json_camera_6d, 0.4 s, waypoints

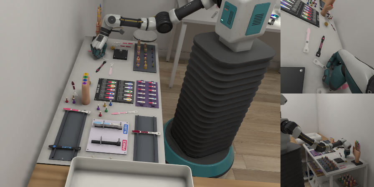R -240 -212 1593, -11 77 62, -49 50 -71, 0, tips 18 35 106, 19 55 107, 7 44 70, -10 40 62, -21 39 56. Base. Camera 854, 11 -77 -63
{"arm": {"position": [-0.240, -0.212, 1.593], "rotation": [0.862, 0.387, -0.327, -0.494, 0.501, -0.711], "gripper": 0.000, "thumb": [0.018, 0.035, 0.106], "index": [0.019, 0.055, 0.107], "middle": [0.007, 0.044, 0.070], "ring": [-0.010, 0.040, 0.062], "little": [-0.021, 0.039, 0.056]}, "base": [0.000, 0.000, 0.000]}

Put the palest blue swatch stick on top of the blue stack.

{"arm": {"position": [-0.238, -0.214, 1.592], "rotation": [0.862, 0.387, -0.328, -0.495, 0.504, -0.708], "gripper": 0.000, "thumb": [0.018, 0.038, 0.105], "index": [0.020, 0.053, 0.107], "middle": [0.007, 0.044, 0.067], "ring": [-0.010, 0.041, 0.060], "little": [-0.021, 0.040, 0.055]}, "base": [0.000, 0.000, 0.000]}
